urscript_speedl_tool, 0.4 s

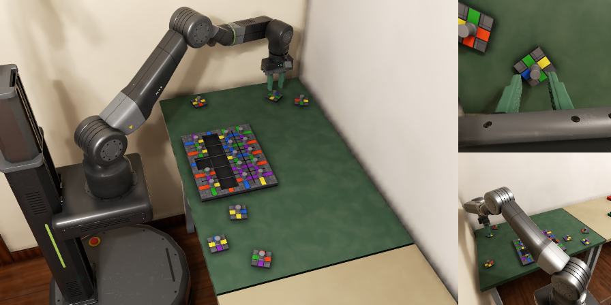R 177 1022 1453, -1 100 0, -92 0 -39, 34. Base. Camera 1079, 0 69 73, 100 0 0

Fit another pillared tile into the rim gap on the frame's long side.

speedl(in_tool([0.005, 0.001, 0.047, -0.01, 0.00, 0.00]), a=5)
rq_move(190)
set_base([0.000, 0.000, 0.000])
